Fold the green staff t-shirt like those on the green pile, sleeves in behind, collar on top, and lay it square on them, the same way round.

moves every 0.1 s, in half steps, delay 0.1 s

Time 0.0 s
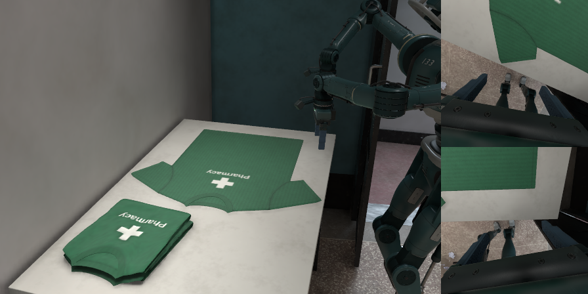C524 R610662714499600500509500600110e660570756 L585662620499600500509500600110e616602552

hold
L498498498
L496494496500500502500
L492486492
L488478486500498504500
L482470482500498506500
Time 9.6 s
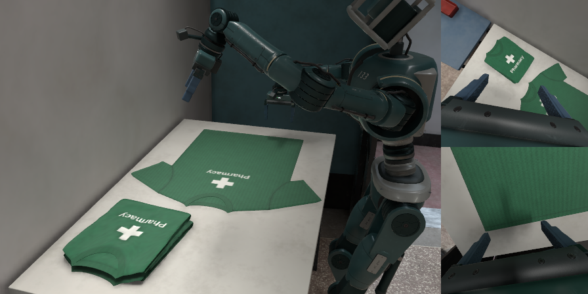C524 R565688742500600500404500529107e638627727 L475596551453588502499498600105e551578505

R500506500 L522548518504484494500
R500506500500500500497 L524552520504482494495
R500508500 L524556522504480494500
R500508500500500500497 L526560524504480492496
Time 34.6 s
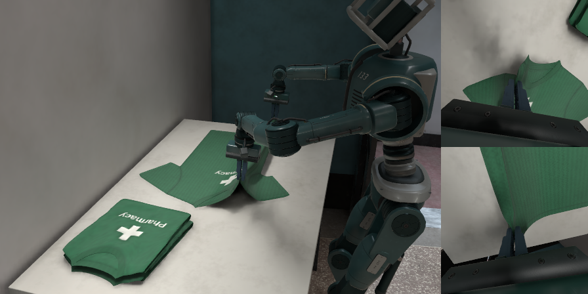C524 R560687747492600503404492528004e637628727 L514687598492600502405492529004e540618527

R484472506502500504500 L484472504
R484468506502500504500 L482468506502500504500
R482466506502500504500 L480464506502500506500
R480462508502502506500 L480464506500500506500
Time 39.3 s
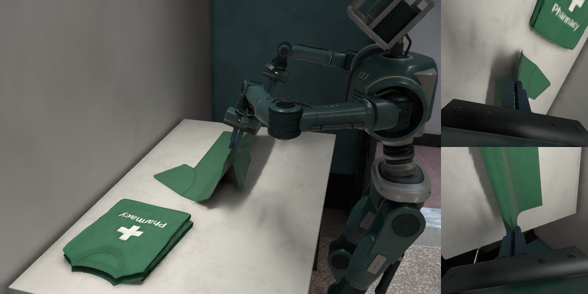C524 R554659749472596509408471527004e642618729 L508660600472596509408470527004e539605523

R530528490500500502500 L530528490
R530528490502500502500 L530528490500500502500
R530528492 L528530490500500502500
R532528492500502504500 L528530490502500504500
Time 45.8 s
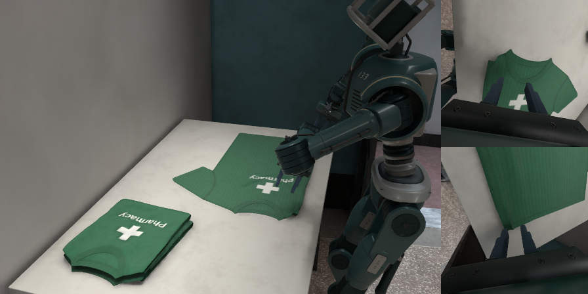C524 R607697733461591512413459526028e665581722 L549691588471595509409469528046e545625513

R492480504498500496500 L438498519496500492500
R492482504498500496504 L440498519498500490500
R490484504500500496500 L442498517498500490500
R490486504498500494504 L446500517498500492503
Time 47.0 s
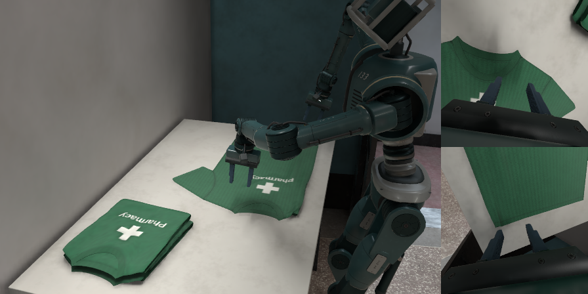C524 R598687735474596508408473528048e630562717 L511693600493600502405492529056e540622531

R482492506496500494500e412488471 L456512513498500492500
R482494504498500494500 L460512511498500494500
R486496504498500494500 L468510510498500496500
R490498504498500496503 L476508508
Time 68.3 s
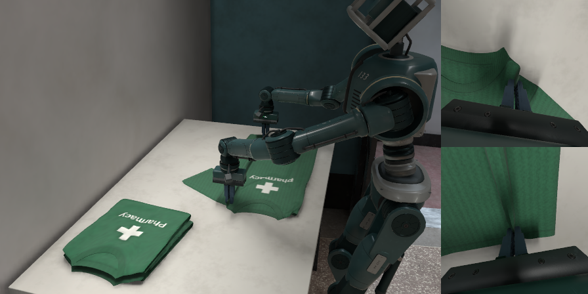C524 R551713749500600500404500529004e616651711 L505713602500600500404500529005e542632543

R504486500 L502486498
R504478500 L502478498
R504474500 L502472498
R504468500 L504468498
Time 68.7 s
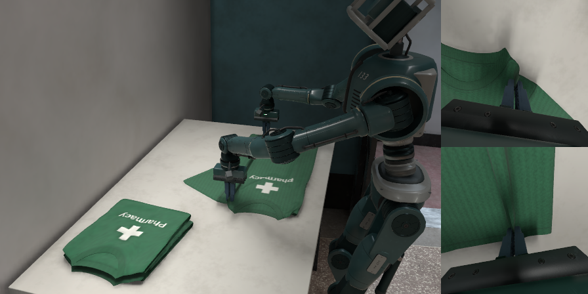C524 R552709749500600500404500529004e618650712 L506709602500600500404500529005e541630541

R506464498 L506464498
R508460498 L508458496
R512456498 L512456494
R514454496 L512456494
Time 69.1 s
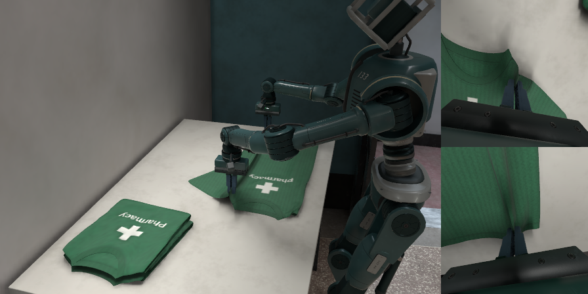C524 R554700749500600500404500529004e621648714 L507700601500600500404500529005e540626537

R514456496 L514458496
R514458496500500502500 L514458494500500502500
R516458494 L516456494e496470478
R520456494500500502500 L520456492500500502500
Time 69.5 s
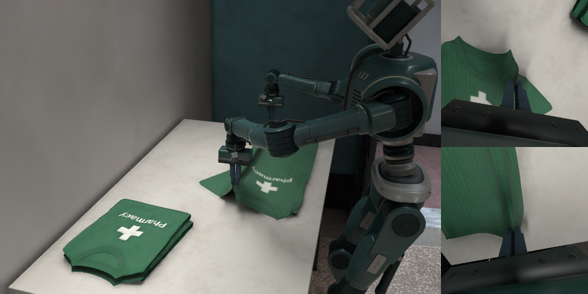C524 R557690747499600501404499529004e626647717 L511690600499600500404499529005e539620532

R522458494500500502500 L522458492500500502500
R524458494500500502500 L524460492500500502500
R526460492500500502500 L526460492500500502500
R526462492500500504500e540474519 L526460492
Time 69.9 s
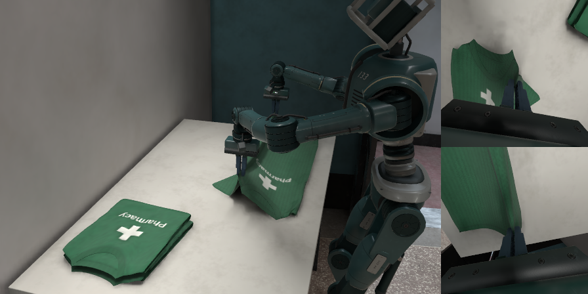C524 R562681746497600501404497529004e633644719 L516681599497600501404496529005e539615527

R528462492e544462523 L528462490502500502500
R528464490500500502500e544458523 L528464490
R528464490e546454521 L528466490500500502500
R530466492500500504500e550454517 L530466490500500504500
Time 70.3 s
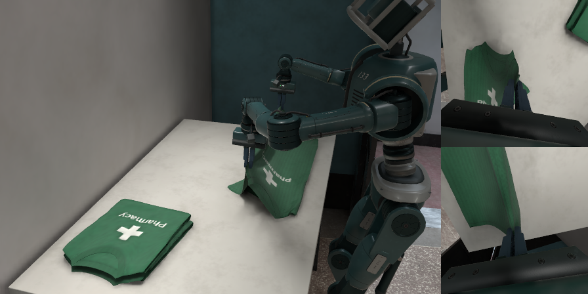C524 R569672744495600502404495529004e642635724 L522673597495600502404495529005e540612523

R532466492500500504500e546462511 L530466490
R534466491500500502500 L532466488500500502500
R534468489500500502500 L534466489500500504500
R536470489502500504500e536498495 L536470489
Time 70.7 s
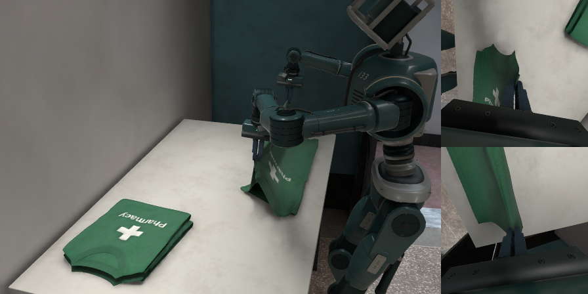C524 R575666742492600502405492529004e650630726 L529666595492600502405492529005e540609520

R538470491e536500493 L538472489500500502500
R538472491500500502500e534504491 L538472489502500502500
R538476489500500504500e532508488 L538474487502500504500
R538478489e534512487 L538478487
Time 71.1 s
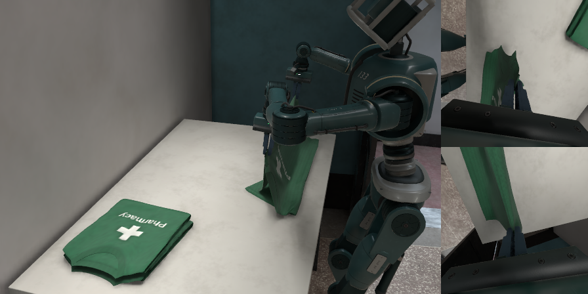C524 R584659739489599503405489529004e659631723 L538659592489599504405489529005e542605515

R540480489502500502500e532510486 L538482487500500502500
R540484489502500502500e534510485 L540484489500500502500
R540486489500500504500e534510483 L540486487500500504500
R542486489e538510481 L540486487
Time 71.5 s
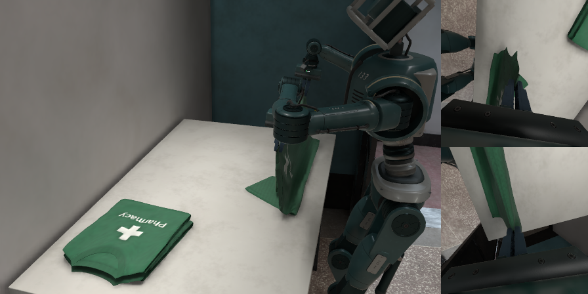C524 R592656737487599504405487529004e665633721 L546656590487599504405487529005e542603514

R542488489502500502500e536506481 L542488487500500502500
R538490489502500502500e538504481 L540490487500500502500
R536492489500500502500e534500483 L536492489500498502500
R532494490500500502500e530494484 L530494490500500502500
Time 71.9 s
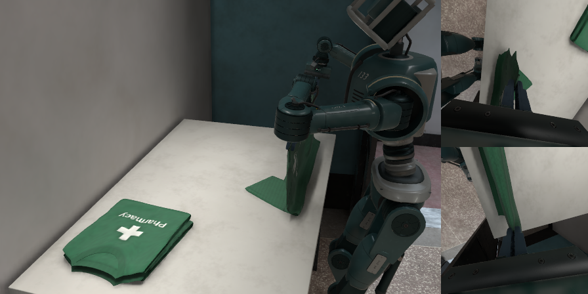C524 R601653734485599505405484528004e673634716 L555654587485599504405484529005e543602512

R526494492e530490486 L526494492500500502500
R520496494500500502500 L522496492
R516498496 L518498494
R512500496 L512500496
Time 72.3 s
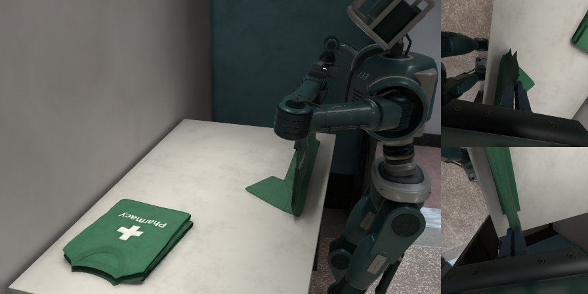C524 R607652733484599505406483528004e679633713 L560653585484599505406483528005e543600513

R508500498 L506500498
hold
hold
hold
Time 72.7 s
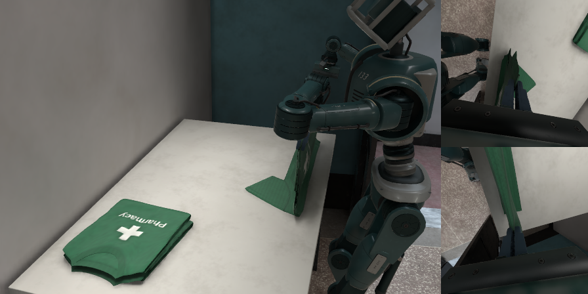C524 R608652732484599505406483528004e680634712 L562652585484599504406483528005e543600513

hold
hold
R498498500
hold
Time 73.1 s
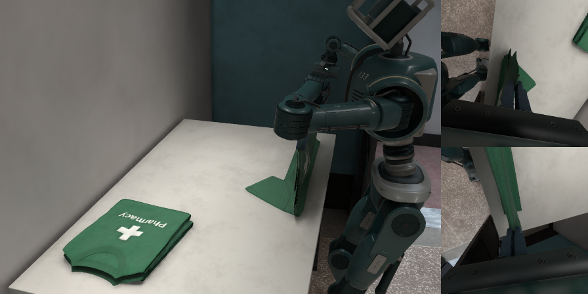C524 R608652732484599505406483528004e680634712 L562653585484599504406483528005e543600513

hold
hold
L500500500502500502500
hold
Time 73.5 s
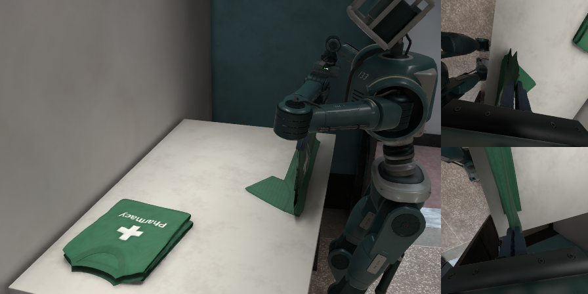C524 R608652732484599505406483528004e680634712 L562653585484599505406483528005e543600513

L502500500500500500500
hold
hold
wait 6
Re494514498
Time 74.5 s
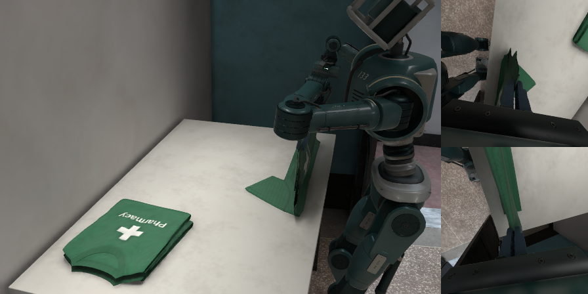C524 R608652732484599505406483528004e680634712 L562653585484599505406483528005e543601513

Re486522498
Re484526496
L498500500
R498502500 L496502500
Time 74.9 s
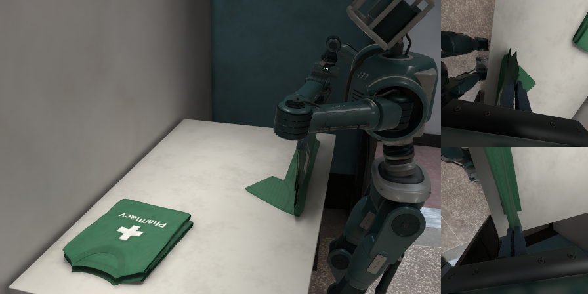C524 R608652732484599505406483528004e677639711 L562652585483598505406483528005e543600513

R494506502502500502500 L494504500
R490506504 L492506502500500502500
R488508504 L486508504500500504500
R484512506500500504500 L482512506
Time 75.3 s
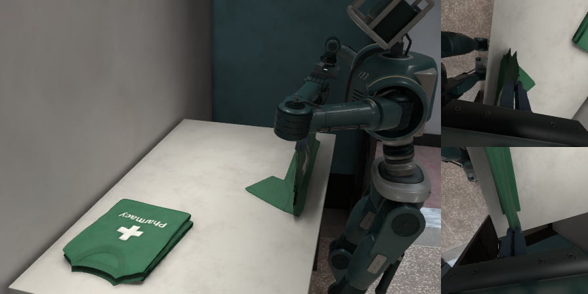C524 R606653733483598505406482528004e677638712 L560654585483598505406482528005e543601513

R478516508502500506500 L480516506502500504500
R476518508 L476518508
R472520508502500504500 L472520508502500504500
R468524510502500506500 L470524510502500506500
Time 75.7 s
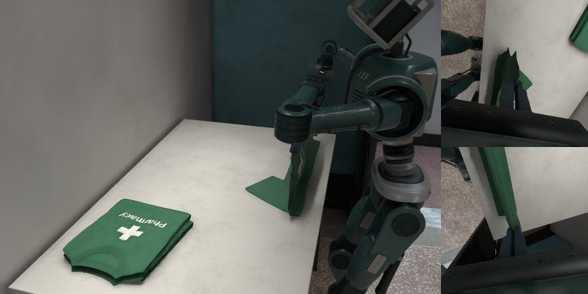C524 R601657734480598506406480528004e676638712 L555657587480598506406479528005e543604512

R468526510502500508500 L468526510502500506500
R468526510502500508500 L468526510502500506500
R468528510 L468528510
R470528510 L468528510
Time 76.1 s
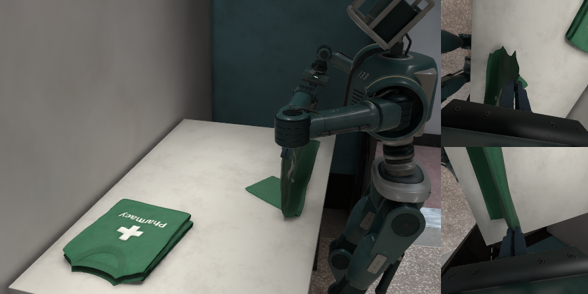C524 R595662736476597507407475528004e675639713 L549662588477597507407476528005e543606512

R470528510 L470528510
R472528510 L472530510
R472530510500500500500 L472530510
R472530508 L472530508
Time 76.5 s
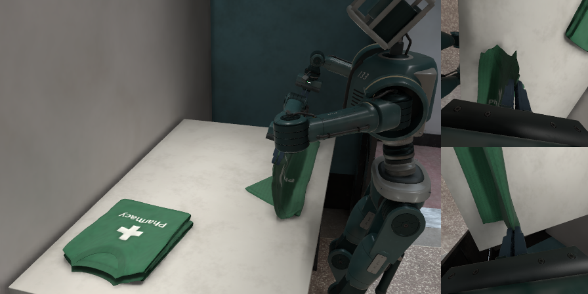C524 R588669738476597507407475528004e670636717 L541670591476597507407475528005e542611514

R472530508500500498500 L472530508500500498500
R472530510 L472530510
R472530510 L470530510
R472530508 L472530510500500500500
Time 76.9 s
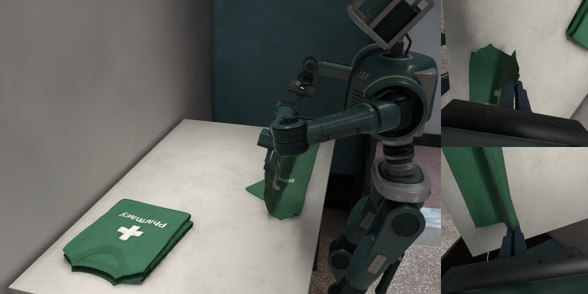C524 R582675740477597507407476528004e667634719 L536676593477597507407476528005e542613515

R470530508500500500500 L472530508
R472530510 L472530508
R472530510500500500500 L472530510500500498500
R472530508 L470530510e496506516
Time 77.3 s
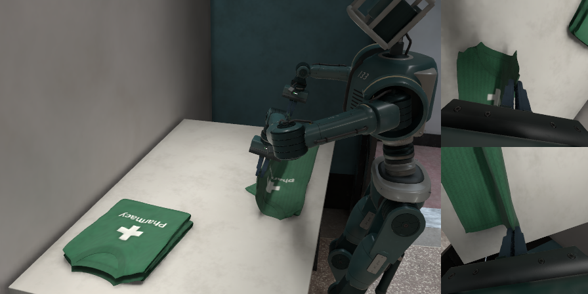C524 R575683742478597507407477528004e660630723 L529683595478597507407477528005e542617518

R472530508498500496500 L472530508498500496500
R474532510496500490500 L474528508496500490500
R474530512496500486500 L474530510496500486500
R474530508496500484500 L474530510496500484500
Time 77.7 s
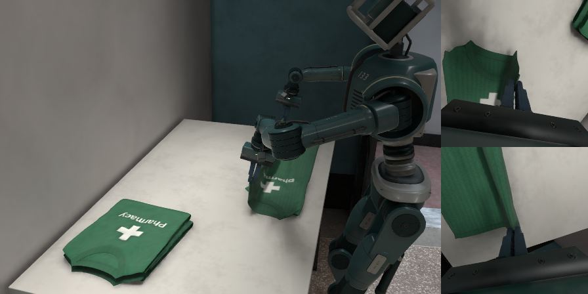C524 R569690744483599505406483528004e650631725 L522690596484599505406483528005e541619523

R472528508496500484500 L474528508496500484500
R472528508496500484500 L474528508496500486500
R474530508496500484500 L474530508494500486495
R474528508496500484500 L474530508494500484500
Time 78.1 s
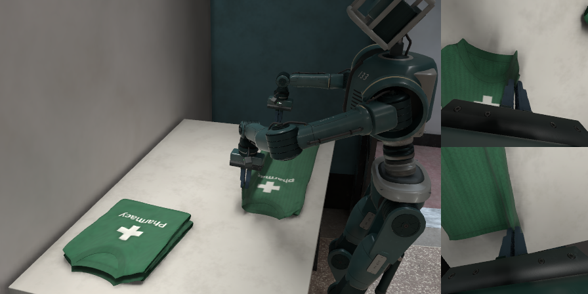C524 R564696746494600501404494529004e639638723 L517696598494600502404494529005e540622528

R474528508496500484500 L474528510496500484500
R474528508496500484500 L474528510496500486500
R474526508498500486500 L474526508494500486500
R476524508498500488500 L476524508496500486500
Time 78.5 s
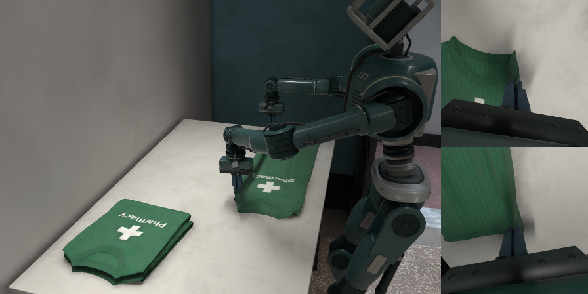C524 R558702747507600497404507529004e623643719 L511703600506600498404506529004e540626537

R480522508498500488500 L480520506496500488500
R482518506498500490500 L482518504496500490500
R486514506498500492500 L486514506498500492500
R490510506498500492500 L488510504498500494500
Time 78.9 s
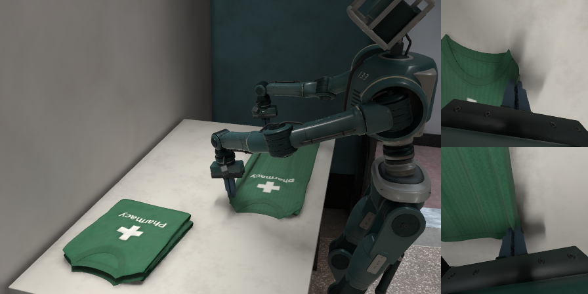C524 R553707749515599495405516528004e609642714 L507707601516599495406517528004e541629548

R492506504 L492508502498500496500
R496504502500500496500 L494506502
R498502500
hold
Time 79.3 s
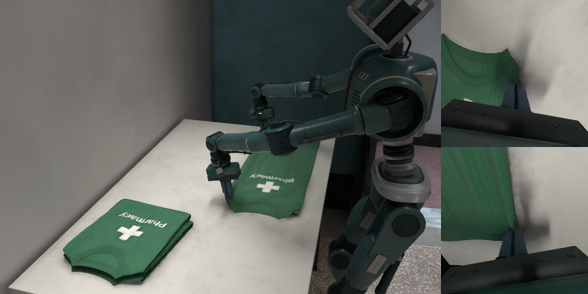C524 R551709749520598494406521528004e601640711 L505709602519598494406520528004e543631554

hold
L500500500500500498500
hold
hold
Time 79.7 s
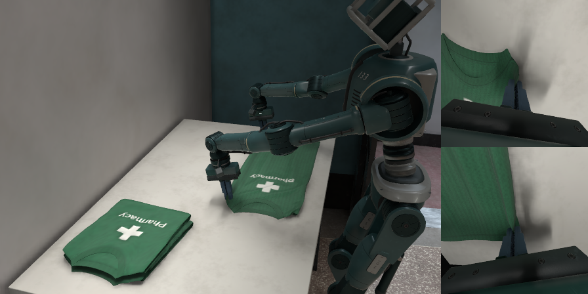C524 R551709749520598494406521528004e601640711 L505709602520598494406521528004e543631554

hold
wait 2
R500500500500500500520 L500500498500500500520
hold
L500500500
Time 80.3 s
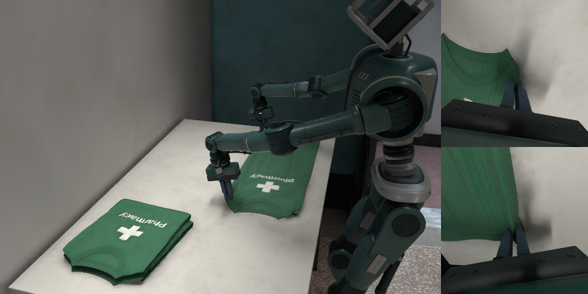C524 R551709749520598494406521528014e601640711 L505709602520598494406521528010e543631554

hold
hold
R498498500 L498498500
R496496502 L496496502500500502500
R492490504500500502500 L492490504
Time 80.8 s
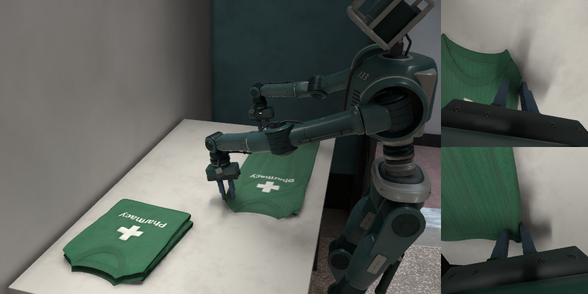C524 R551709749520598494406521528024e600639710 L505709602520598494406521528024e543630554

R488484504502500504500 L486484504500500504500
R486478504502500506500 L484476504502500506500
R486474504502500508503 L486472504502500508503
R486468502502500510500 L490470502502500508500
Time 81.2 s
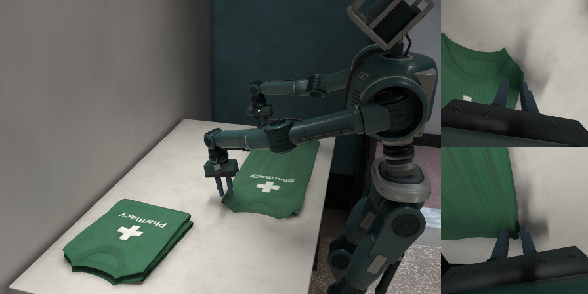C524 R548705750516599495406517528024e601638712 L502705603516599495406517528024e542628553

R490468500502500510504 L492466502504500510506
R494466502504500510500 L492466502504500510500
R494466500504500510504 L494466504504500510504
R496468498502500510500 L498468504502500510500
